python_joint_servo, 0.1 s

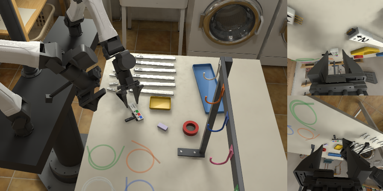R joints 22 -21 129 41 89 -2, 306 -200 156, 47 21 -86, -40 92 0, 75. L joints 45 37 104 -5 85 -6, 421 -73 15, 43 -55 -71, 79 61 1, 44. Camera 605 -838 961, -11 65 -75, 99 17 0
right.servo_j([0.377, -0.366, 2.250, 0.715, 1.550, -0.031])
right.gripper.move(0.075)
left.servo_j([0.780, 0.641, 1.815, -0.087, 1.479, -0.103])
left.gripper.move(0.044)

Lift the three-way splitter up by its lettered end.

left.servo_j([0.780, 0.642, 1.815, -0.084, 1.479, -0.103])
left.gripper.move(0.040)
